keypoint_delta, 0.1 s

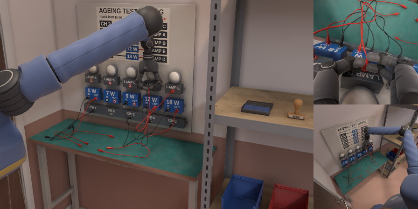R -42 513 1787, 2 100 8, -97 0 24, 1, tips 0 -12 159, 15 11 159, -15 12 161. Base. Camera 817, 0 32 95, 100 0 0

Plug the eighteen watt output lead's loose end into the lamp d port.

R501500502496501501505501499t500509493i500495497m500490494 B500500500
